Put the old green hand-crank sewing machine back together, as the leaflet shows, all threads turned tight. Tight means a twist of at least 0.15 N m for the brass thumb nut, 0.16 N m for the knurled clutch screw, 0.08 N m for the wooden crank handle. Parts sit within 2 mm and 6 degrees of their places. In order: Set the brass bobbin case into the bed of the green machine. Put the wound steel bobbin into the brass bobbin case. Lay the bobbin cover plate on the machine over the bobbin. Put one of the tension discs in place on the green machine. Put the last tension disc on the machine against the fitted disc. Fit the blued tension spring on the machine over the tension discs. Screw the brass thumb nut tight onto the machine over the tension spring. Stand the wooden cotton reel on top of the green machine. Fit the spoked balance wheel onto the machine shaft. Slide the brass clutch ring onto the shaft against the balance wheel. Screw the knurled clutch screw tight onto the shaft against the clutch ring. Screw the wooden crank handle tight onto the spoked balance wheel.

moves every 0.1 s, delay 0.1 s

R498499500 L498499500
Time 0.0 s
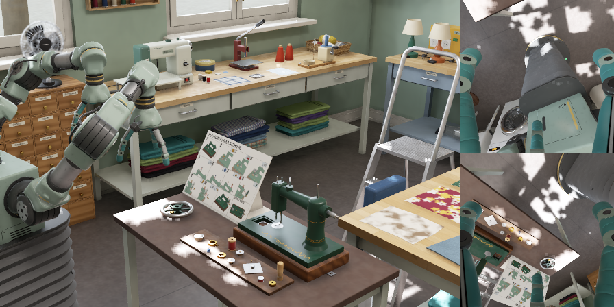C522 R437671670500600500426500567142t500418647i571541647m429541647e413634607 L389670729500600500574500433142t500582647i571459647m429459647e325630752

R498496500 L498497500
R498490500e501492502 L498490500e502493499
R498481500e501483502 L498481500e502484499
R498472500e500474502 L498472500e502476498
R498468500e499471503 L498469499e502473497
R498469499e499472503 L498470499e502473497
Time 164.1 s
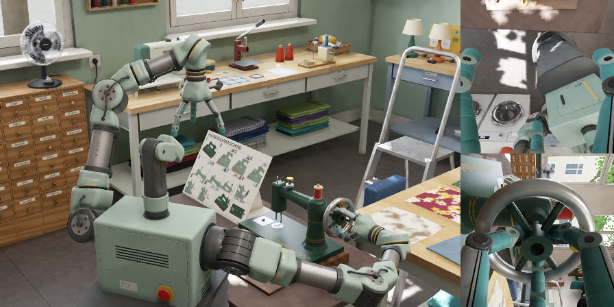C522 R589739698440500580540414531027t500476647i520509646m484510643e588737591 L473655685500600500594500466142t500582647i571459647m429459647e411626667

R500498498504496502500
R500498498504496503500
R499498499503496503500
R499498499503496502500
R498497499502497501500i469484479m528484482
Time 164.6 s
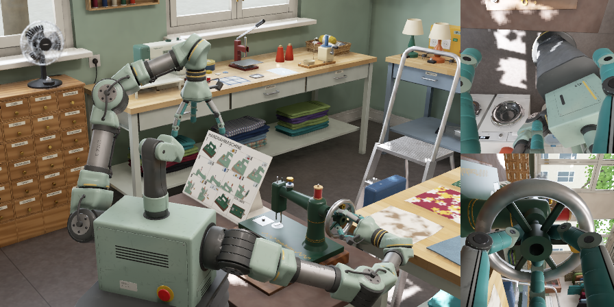C522 R590739698435494576541414529027t500476647i519509646m483510643e587738595 L474655685500600500594500466142t500582647i571459647m429459647e412626667

hold
R498496499
hold
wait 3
R498496499499501499500
R498496499498501499500
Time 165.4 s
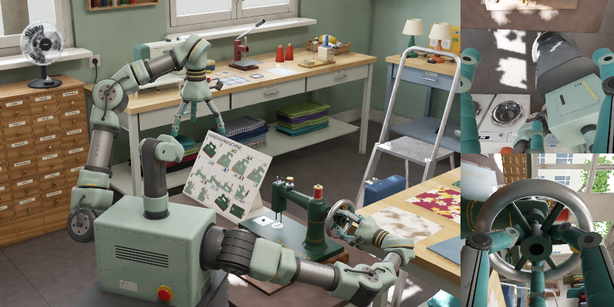C522 R590739698433492574542413528027t500476647i519509646m484510643e587739598 L474655685500600500594500466142t500582647i571459647m429459647e412626667

R497496500498501498500m529485481
R496496501498501499500
R494496503
R494496504
hold
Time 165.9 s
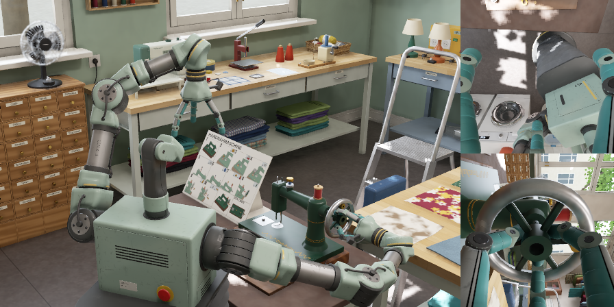C522 R590739699434495575541414530027t500476647i520508646m484510643e587738597 L474655685500600500594500466142t500582647i571459647m429459647e412626667

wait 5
R498497498
hold
hold
hold
R493497504
R489497509
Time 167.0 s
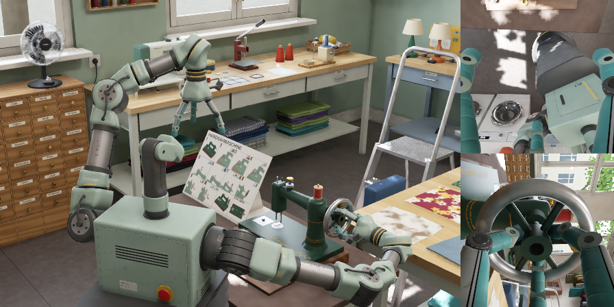C522 R589739699434495575541414530027t500476647i520509646m484510643e587738597 L474655685500600500594500466142t500582647i571459647m429459647e412626667

R487496512
R488496510
R491496506
hold
hold
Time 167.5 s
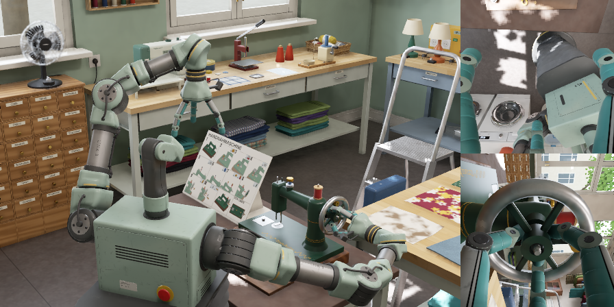C522 R586739704434495575541414530027t500476647i520509646m484511643e586739599 L474655685500600500594500466142t500582647i571459647m429459647e412626667

hold
hold
R498498499t500524489i476487486m523488486
Rt500509497i491495496m508496496
Rt500499500i501500500m499500500
Rt500498500i501501500m498501500
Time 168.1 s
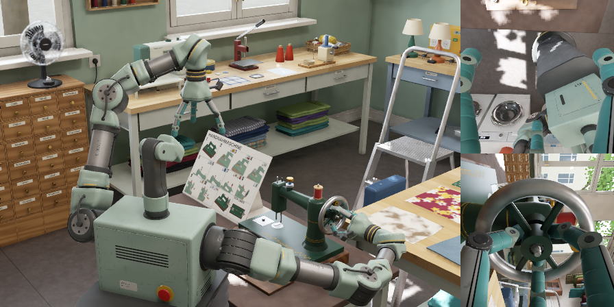C522 R586739704434495575541414530028t500475647i521509646m483511644e586739600 L474655685500600500594500466142t500582647i571459647m429459647e412626667

Rt500497499i502502500m498502500
Rt500497499i503503500m498502500
Rt500496499i506506500m494504501
Ri504505500m492505502
Rm490506503
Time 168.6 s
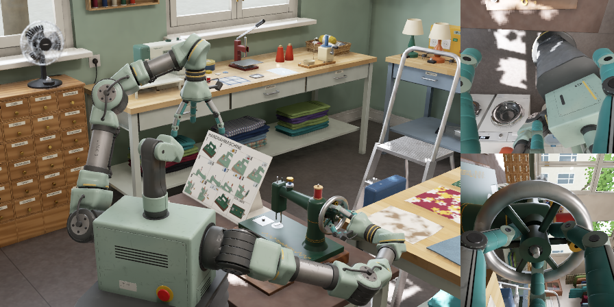C522 R585739704434495575541414530039t500470647i525513646m479513644e586739600 L473655685500600500594500466142t500582647i571459647m429459647e412626667

Rm489506503
R500499499i502502501m489505503
R501499497499502498500i503502501m489505502
R502499494498503498500m488505502
R503500492497504497500i504502501
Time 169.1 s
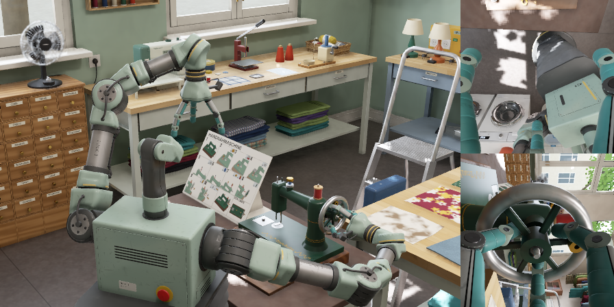C522 R585739703435496576540413530044t500469646i525515646m475516647e586739599 L473655685500600500594500466142t500582647i571459647m429459647e412626667

R502500492497504498500m490504501
R501500494498503498500
Rt500501500i500499500
Rm506497499
Rm508496499
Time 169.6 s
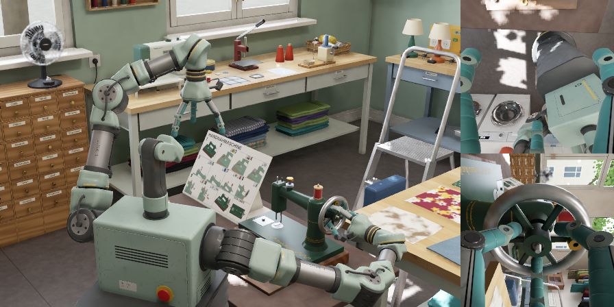C522 R587740701438500579540414531053t500469646i528516647m464520648e587738594 L474655685500600500594500466142t500582647i571459647m429459647e412626667

Rm508496499
hold
Ri499500500
R499499499
hold
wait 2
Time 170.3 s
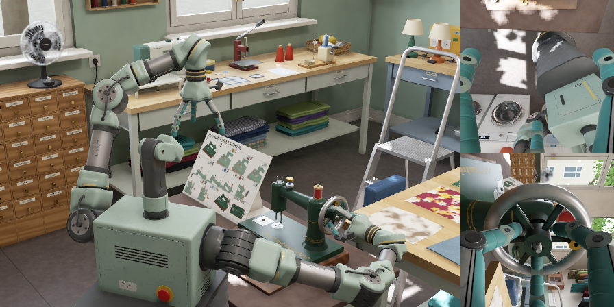C522 R587740701438500579540414531046t500469646i527516647m472515647e587738594 L473655685500600500594500466142t500582647i571459647m429459647e412626667

R499498500t500504500i496497500m504498500
R500497500i495497500m505498500
Rt500504500i495497500m505498500
Rt500504501i495497500m505497500
R498499499500500499500t500504501i495497500m505497500
R498499499502500497500t500505500i495497500m505497500
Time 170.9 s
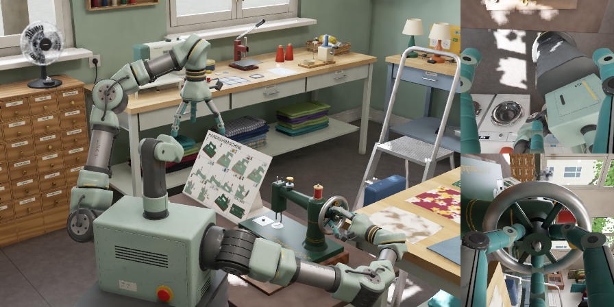C522 R587740701438500579540414531035t500474647i522513647m478513647e587738594 L473655685500600500594500466142t500582647i571459647m429459647e412626667

R498498499507500492500t500502499i498499499m501499499
R498498500513500484500t500511495i486492493m513492493
R498498500522500473500t500520490i474485484m525485485
R498498500530500462500t500527485i467481476m533481477
R498499500537500454500t500526486i468481477m532482478
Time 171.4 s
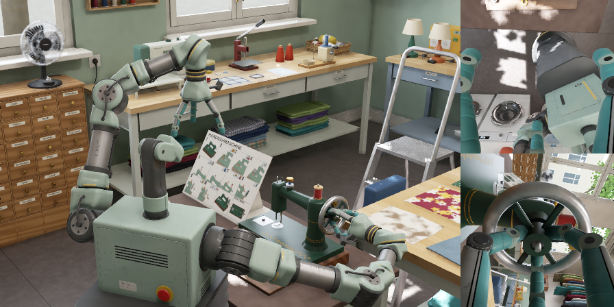C522 R587740701438500579524405518029t500478646i519511647m480511646e587739594 L473655685500600500594500466142t500582647i571459647m429459647e412626667

R497499500541500449500t500523488i472483480m529484481
R497499500543500447500t500524488i470482480m530484480
R497499500544500447500t500525487i469481478m532483478
R498499501544500447500
R497499501544500446500
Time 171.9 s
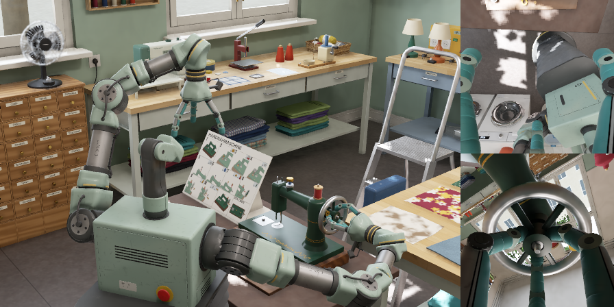C522 R587740702438500579452421462027t500478646i518511646m480511646e585743596 L474655685500600500594500466142t500582647i571459647m429459647e412626667

R497498500544501446500
R498498500544501446500
R498498500544500446500
R498499500543500447500
R498499500541500449500
